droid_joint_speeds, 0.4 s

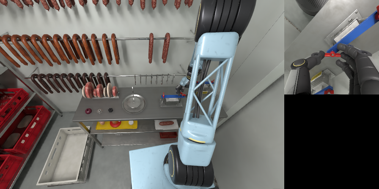R joints 13 29 -18 116 14 37 -78, 574 -267 142, 0 0 -100, 79 61 0, 47, tips 0 -33 176, 30 25 177, 0 38 178, -30 26 177. Torso joints 588. Camera 17 191 856, 64 -11 -76, -16 -99 0

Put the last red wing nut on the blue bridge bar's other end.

[0.00, 0.00, 0.00, 0.00, 0.00, 0.00, 0.00, 0.66, 0.000, -0.018, 0.003, 0.000, 0.004, 0.000, 0.000, 0.023, 0.003, 0.000, 0.005, 0.000, 0.000]
